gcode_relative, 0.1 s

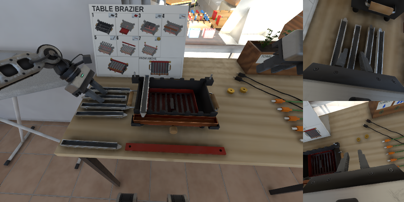R 413 -300 209, 57 -1 -82, -2 -100 0, 28. L 478 211 23, -2 -58 -82, -100 3 0, 36. Base. Head 1 49. Camera 118 2 408, 66 1 -75, 2 -100 0

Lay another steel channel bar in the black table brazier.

T2 G91 G1 X-0.2 Y0.1 Z-1.8
